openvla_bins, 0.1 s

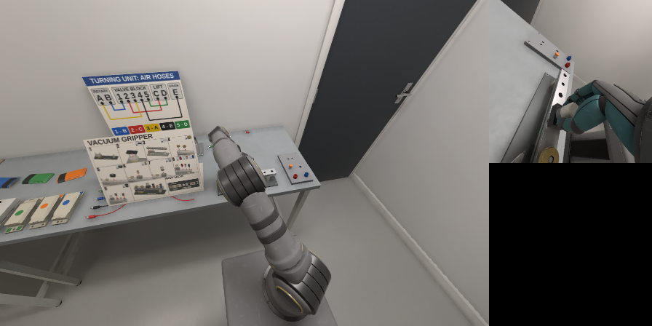R 9 31 749, 0 69 72, 99 11 -10, 20, tips 13 20 104, 18 53 105, 4 54 105. Base. Camera 1518, 0 -69 -72

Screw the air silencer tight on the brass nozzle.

128 128 128 127 126 127 16 128 126 129 129 130 129 128 130 128 128 128 128
